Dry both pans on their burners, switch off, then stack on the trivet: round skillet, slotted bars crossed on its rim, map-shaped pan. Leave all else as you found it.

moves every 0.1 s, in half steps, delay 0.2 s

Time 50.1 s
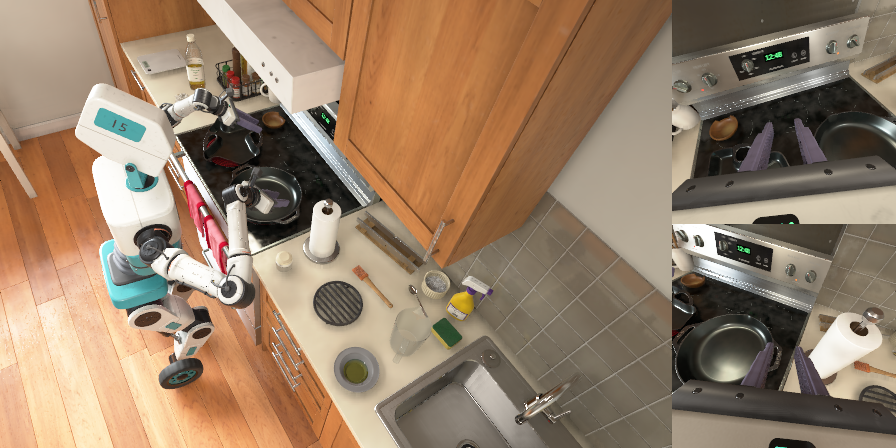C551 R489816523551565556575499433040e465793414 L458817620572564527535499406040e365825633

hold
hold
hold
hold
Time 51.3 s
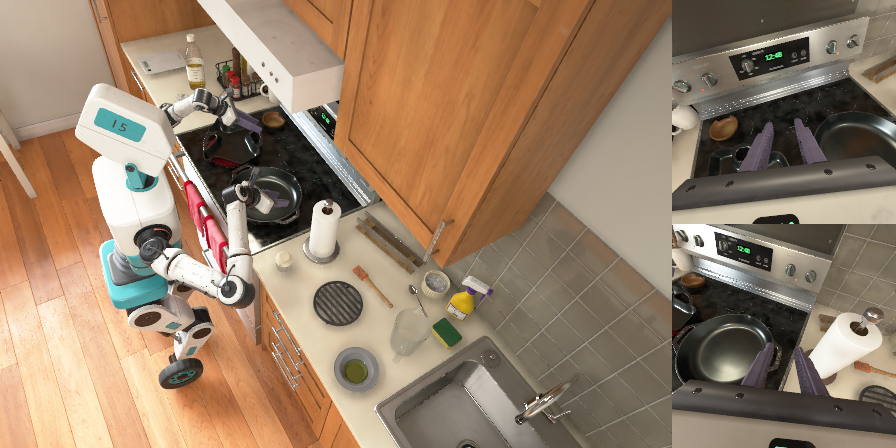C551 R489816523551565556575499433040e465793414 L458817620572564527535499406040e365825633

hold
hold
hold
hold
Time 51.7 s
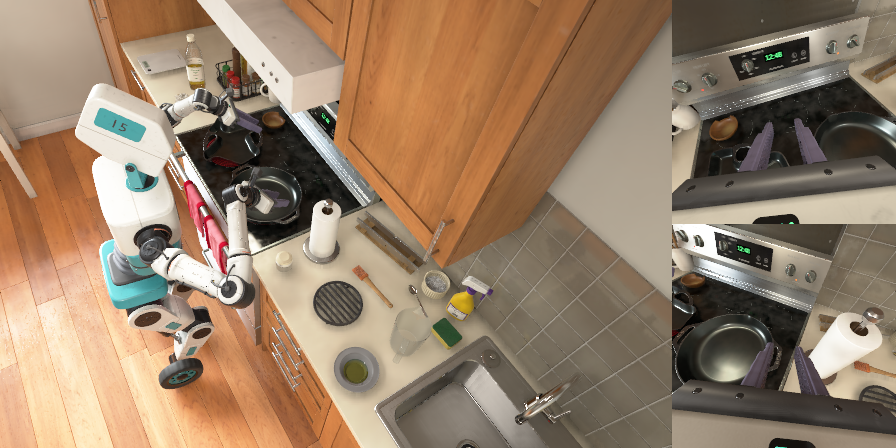C551 R489816523551565556575499433040e465793414 L458817620572564527535499406040e365825633

hold
hold
hold
hold
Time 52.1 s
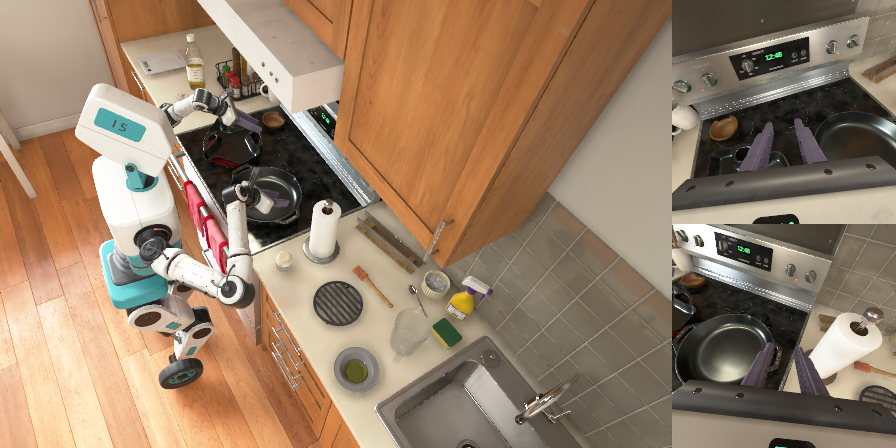C551 R489816523551565556575499433040e465793414 L458817620572564527535499406040e365825633

hold
hold
hold
hold
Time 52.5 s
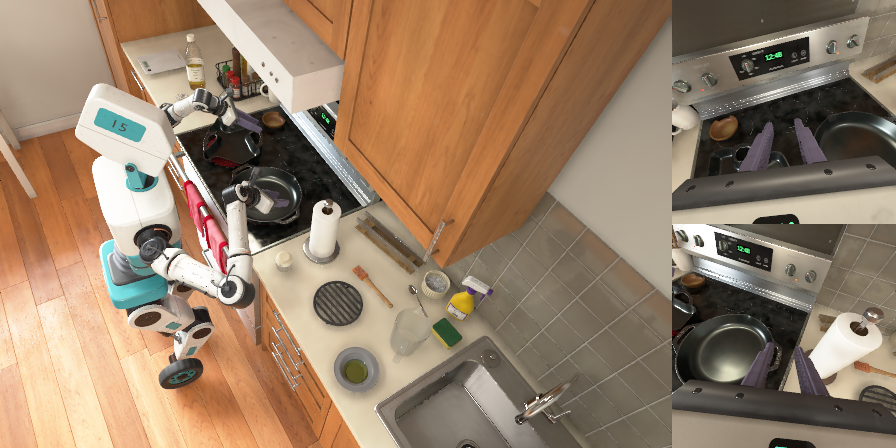C551 R489816523551565556575499433040e465793414 L458817620572564527535499406040e365825633

hold
hold
hold
hold
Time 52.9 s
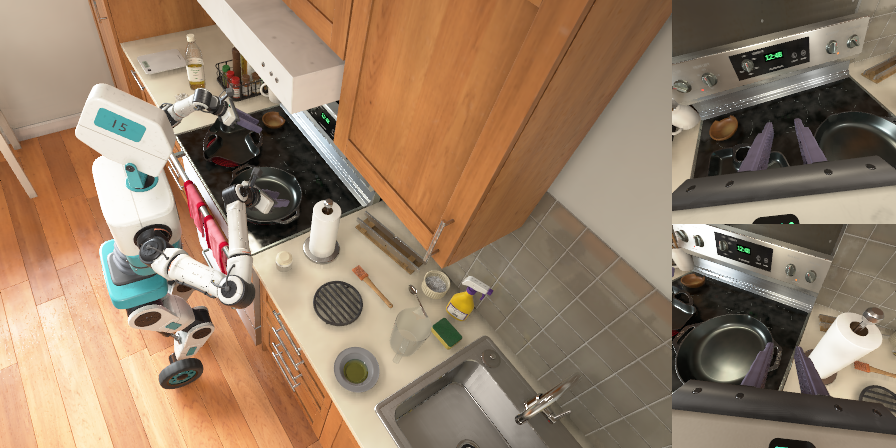C551 R489816523551565556575499433040e465793414 L458817620572564527535499406040e365825633

hold
hold
hold
hold
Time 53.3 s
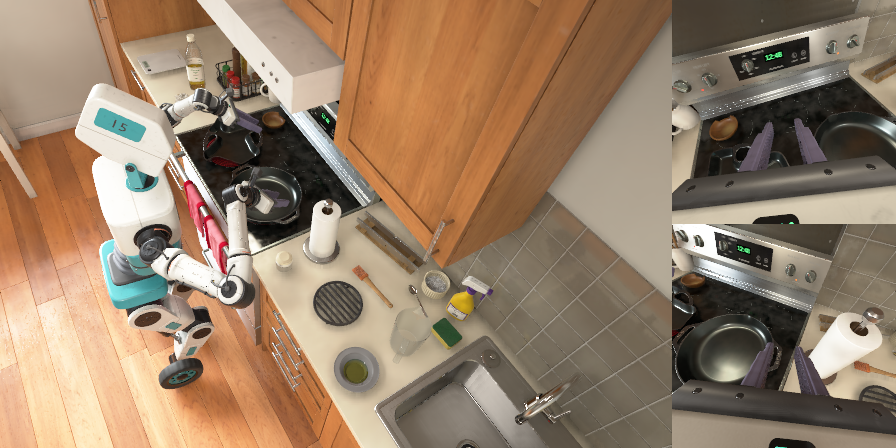C551 R489816523551565556575499433040e465793414 L458817620572564527535499406040e365825633

hold
hold
hold
hold
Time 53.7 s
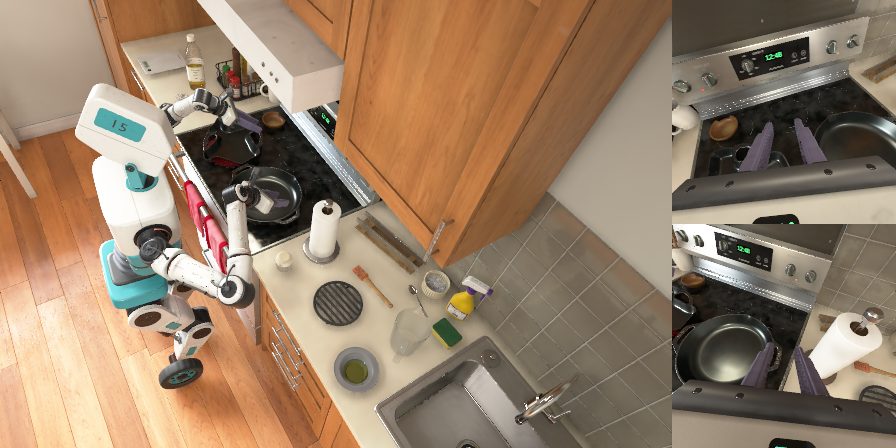C551 R489816523551565556575499433040e465793414 L458817620572564527535499406040e365825633

hold
hold
hold
hold
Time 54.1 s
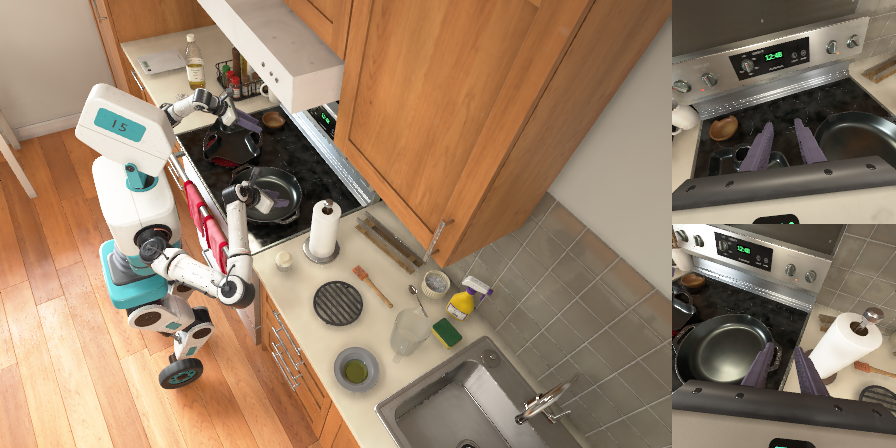C551 R489816523551565556575499433040e465793414 L458817620572564527535499406040e365825633

hold
hold
hold
hold
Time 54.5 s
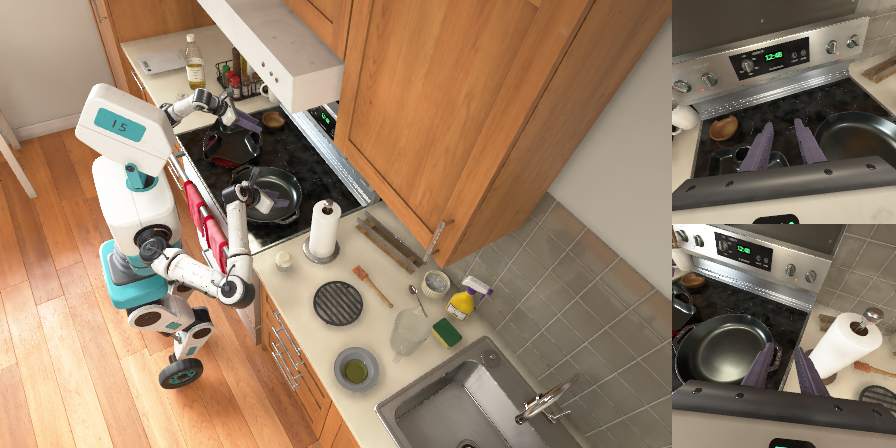C551 R489816523551565556575499433040e465793414 L458817620572564527535499406040e365825633

hold
hold
hold
hold
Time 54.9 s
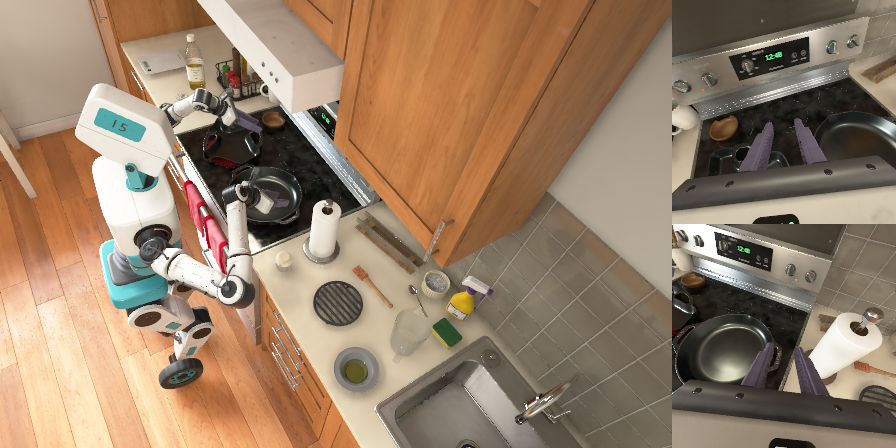C551 R489816523551565556575499433040e465793414 L458817620572564527535499406040e365825633

hold
hold
hold
hold
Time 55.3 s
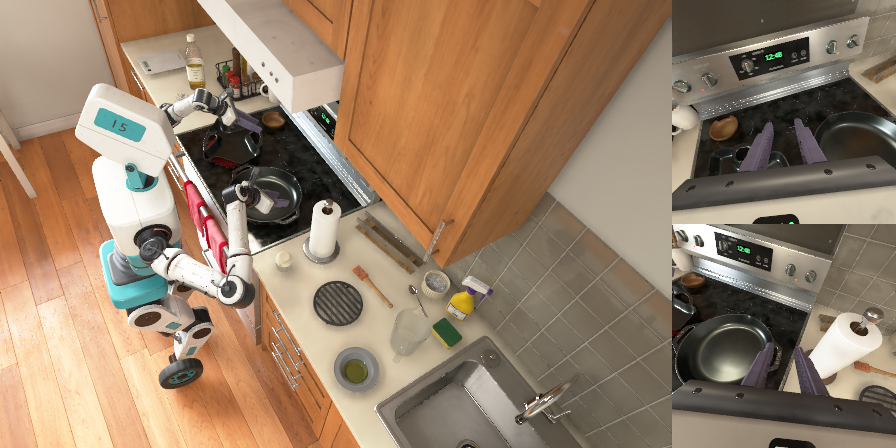C551 R489816523551565556575499433040e465793414 L458817620572564527535499406040e365825633

hold
hold
hold
hold
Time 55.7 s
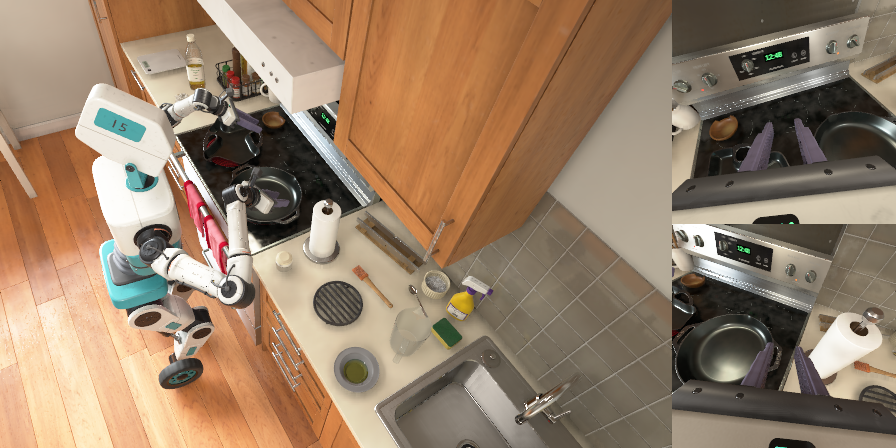C551 R489816523551565556575499433040e465793414 L458817620572564527535499406040e365825633

hold
hold
hold
hold
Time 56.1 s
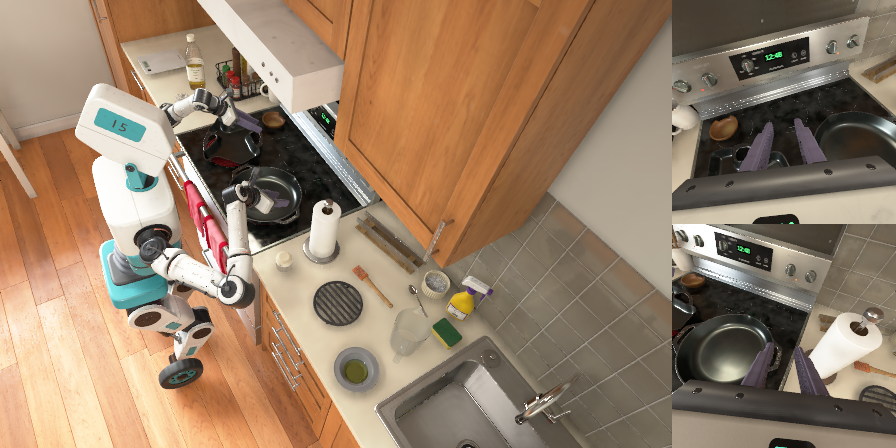C551 R489816523551565556575499433040e465793414 L458817620572564527535499406040e365825633

hold
hold
hold
hold
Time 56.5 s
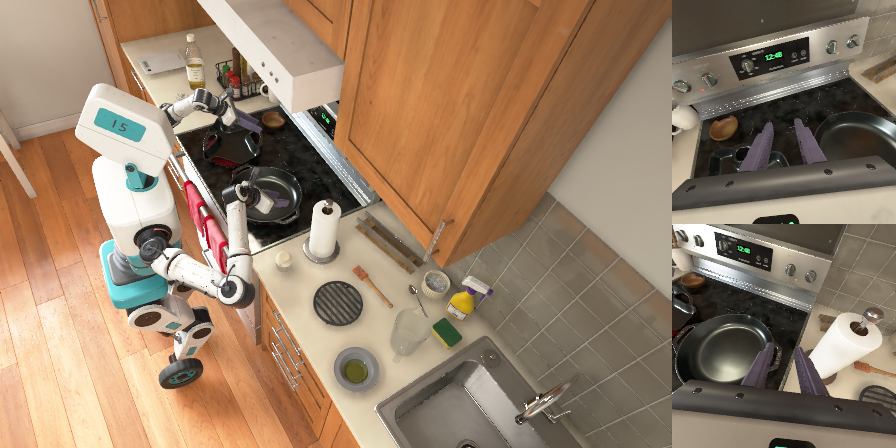C551 R489816523551565556575499433040e465793414 L458817620572564527535499406040e365825633

hold
hold
hold
hold
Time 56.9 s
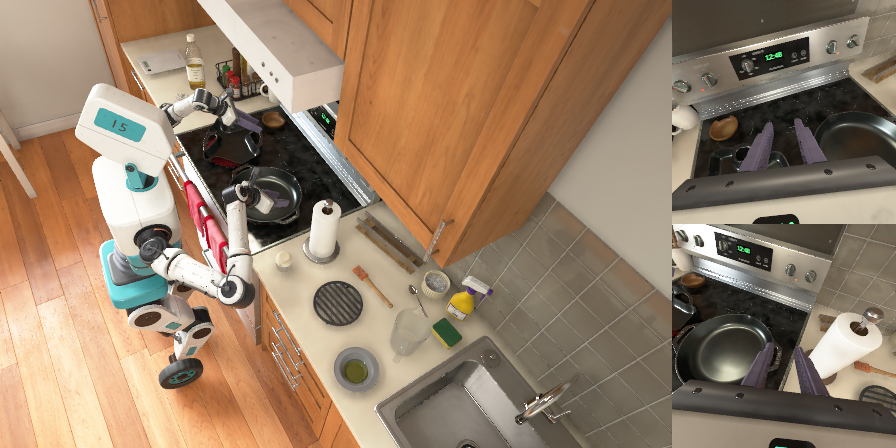C551 R489816523551565556575499433040e465793414 L458817620572564527535499406040e365825633

hold
hold
hold
hold
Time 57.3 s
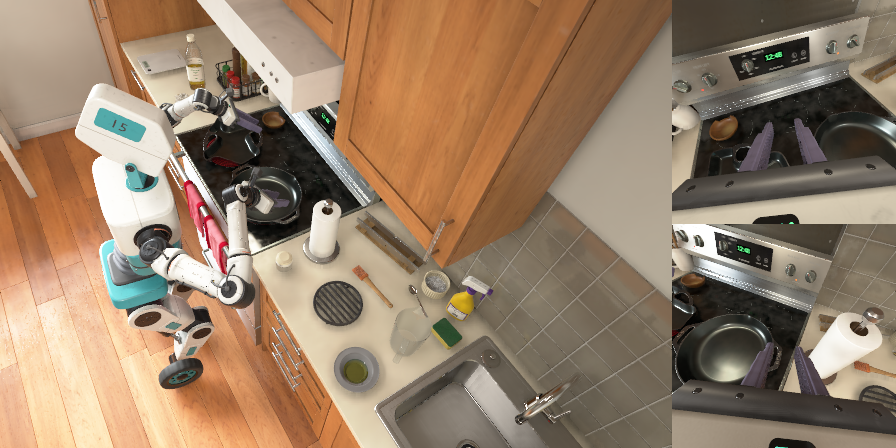C551 R489816523551565556575499433040e465793414 L458817620572564527535499406040e365825633

hold
hold
hold
hold
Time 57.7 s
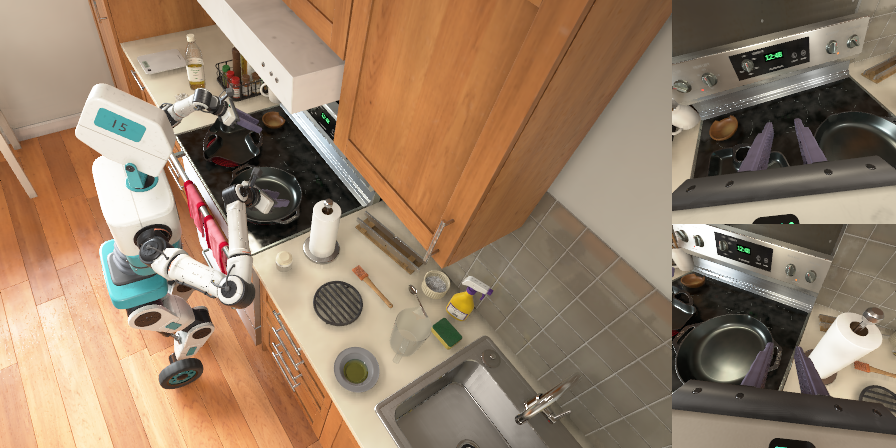C551 R489816523551565556575499433040e465793414 L458817620572564527535499406040e365825633

hold
hold
hold
hold
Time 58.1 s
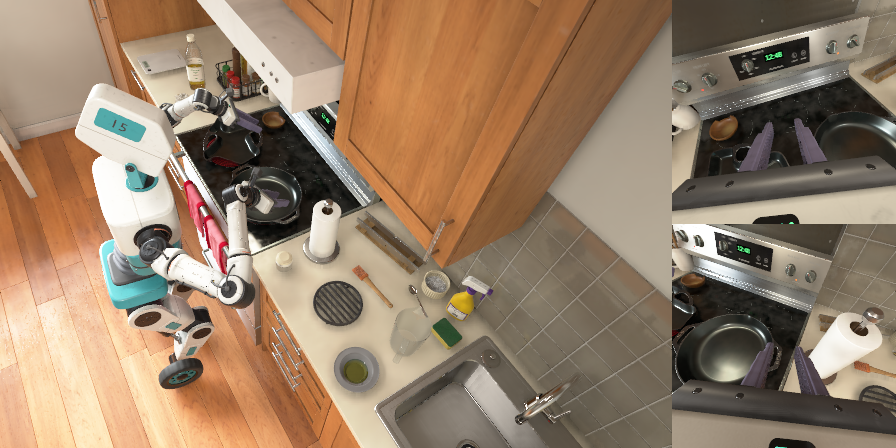C551 R489816523551565556575499433040e465793414 L458817620572564527535499406040e365825633

hold
hold
hold
hold
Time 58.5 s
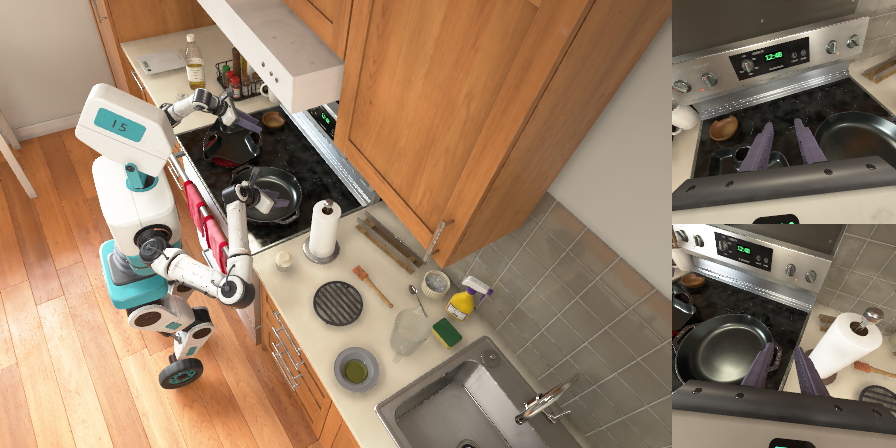C551 R489816523551565556575499433040e465793414 L458817620572564527535499406040e365825633

hold
hold
hold
hold
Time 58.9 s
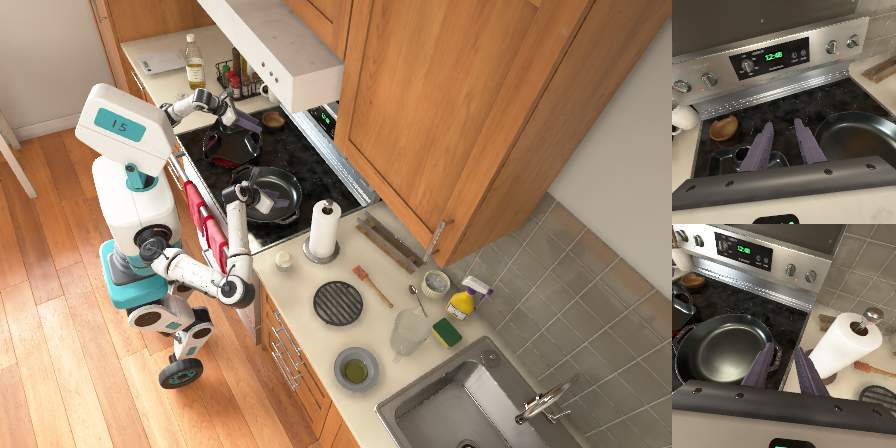C551 R489816523551565556575499433040e465793414 L458817620572564527535499406040e365825633

hold
hold
hold
hold
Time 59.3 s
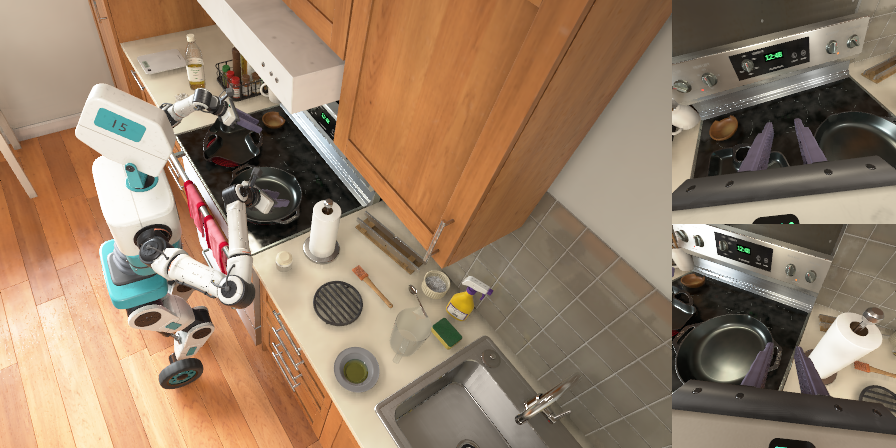C551 R489816523551565556575499433040e465793414 L458817620572564527535499406040e365825633

hold
hold
hold
hold
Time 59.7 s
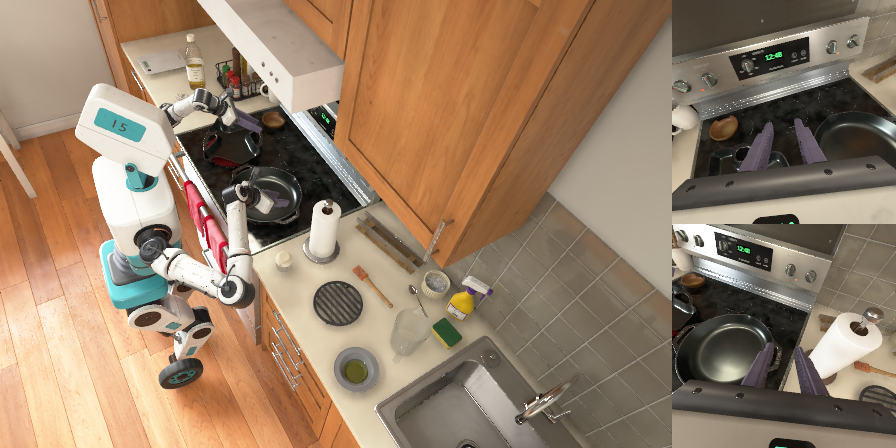C551 R489816523551565556575499433040e465793414 L458817620572564527535499406040e365825633

hold
hold
hold
hold
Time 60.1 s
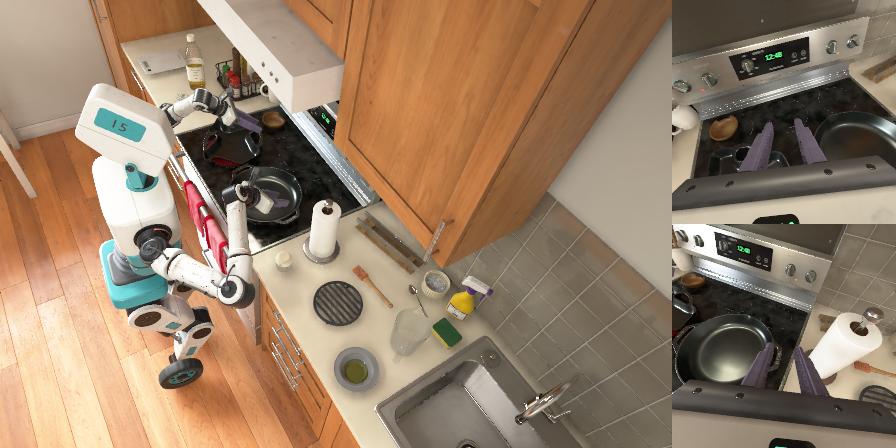C551 R489816523551565556575499433040e465793414 L458817620572564527535499406040e365825633

hold
hold
hold
hold
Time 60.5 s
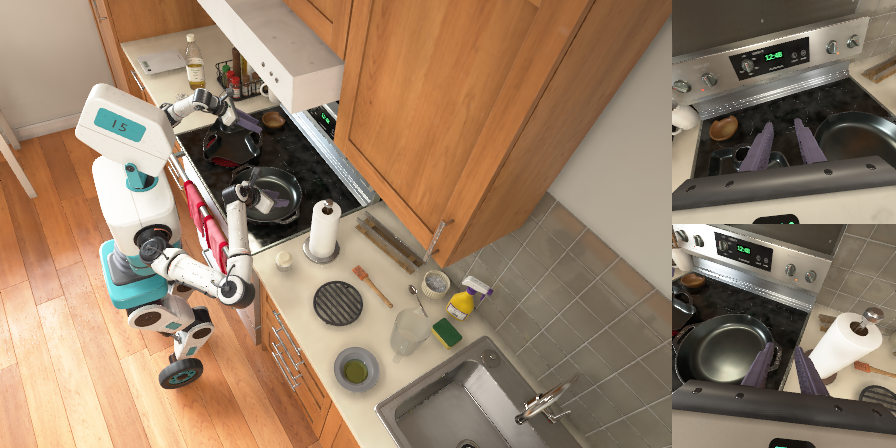C551 R489816523551565556575499433040e465793414 L458817620572564527535499406040e365825633

hold
hold
hold
hold
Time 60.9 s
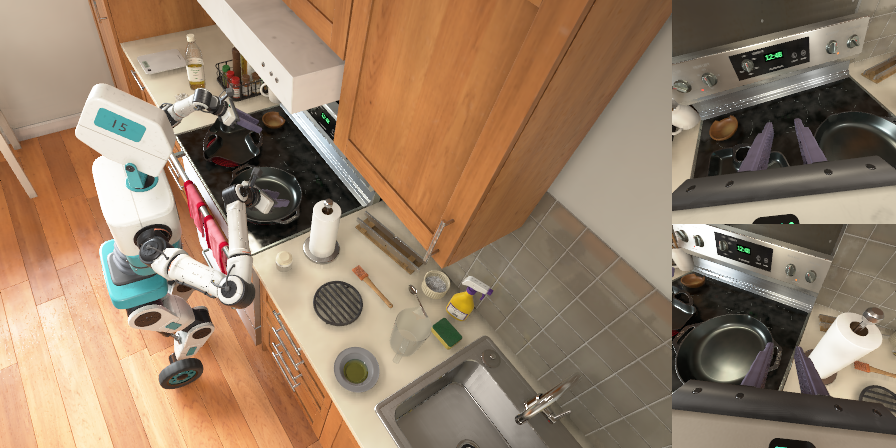C551 R489816523551565556575499433040e465793414 L458817620572564527535499406040e365825633

hold
hold
hold
hold
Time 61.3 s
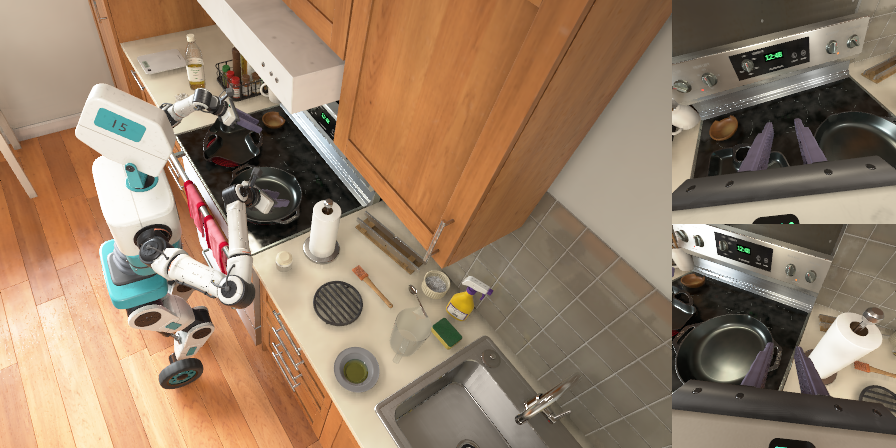C551 R489816523551565556575499433040e465793414 L458817620572564527535499406040e365825633

hold
hold
hold
hold
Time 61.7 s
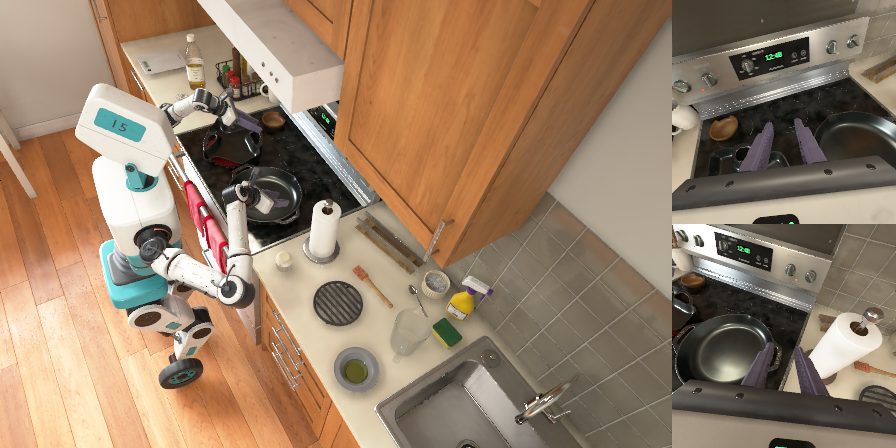C551 R489816523551565556575499433040e465793414 L458817620572564527535499406040e365825633

hold
hold
hold
hold
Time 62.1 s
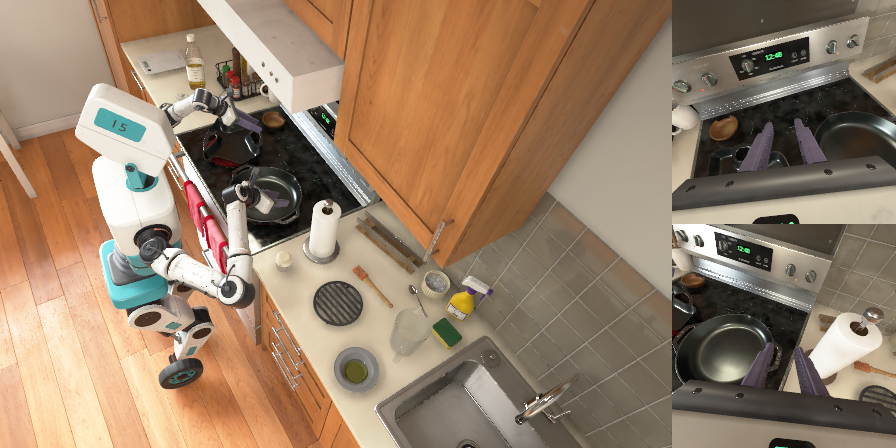C551 R489816523551565556575499433040e465793414 L458817620572564527535499406040e365825633

hold
hold
hold
hold
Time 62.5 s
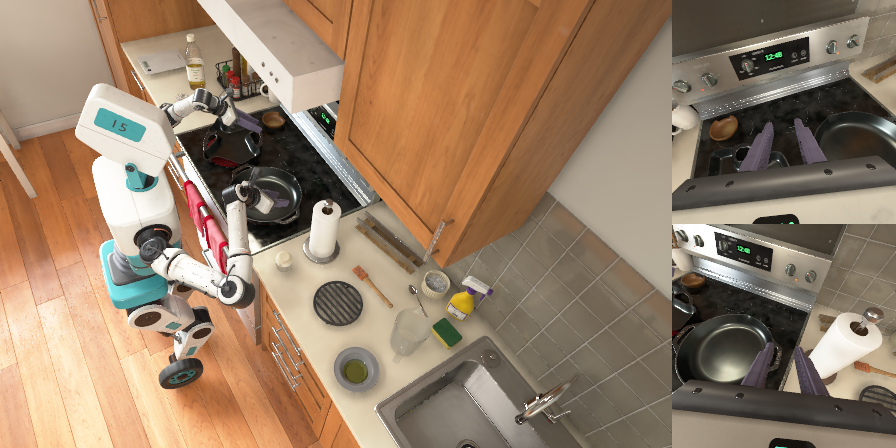C551 R489816523551565556575499433040e465793414 L458817620572564527535499406040e365825633

hold
hold
hold
hold
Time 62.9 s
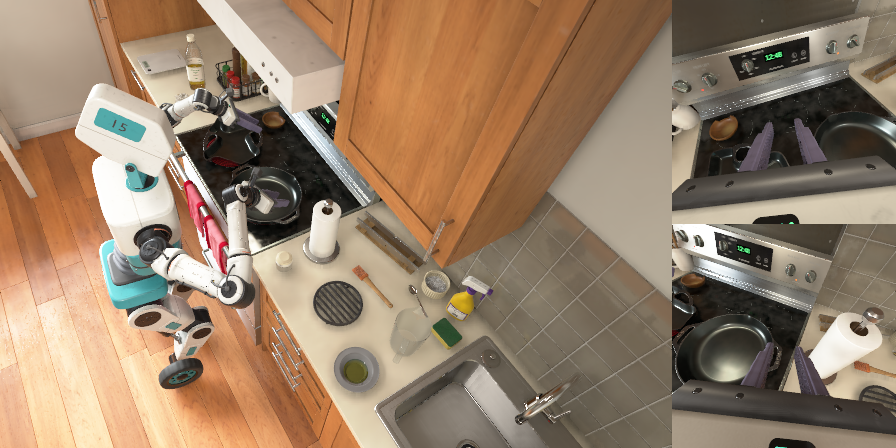C551 R489816523551565556575499433040e465793414 L458817620572564527535499406040e365825633

hold
hold
hold
hold
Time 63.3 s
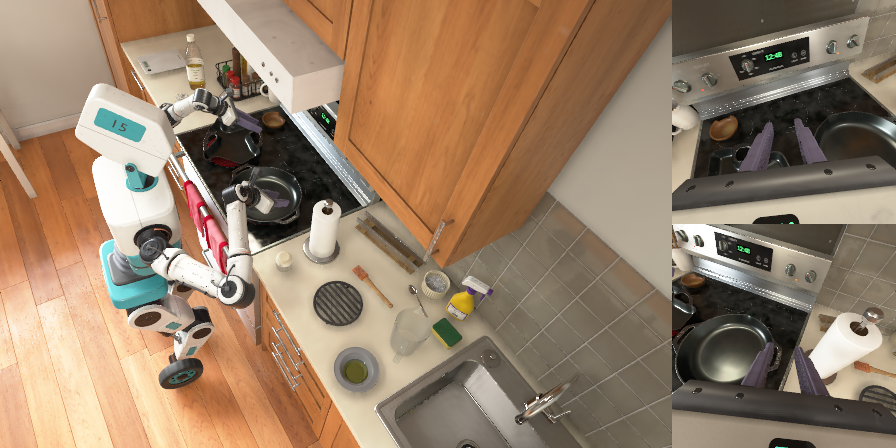C551 R489816523551565556575499433040e465793414 L458817620572564527535499406040e365825633

hold
hold
hold
hold
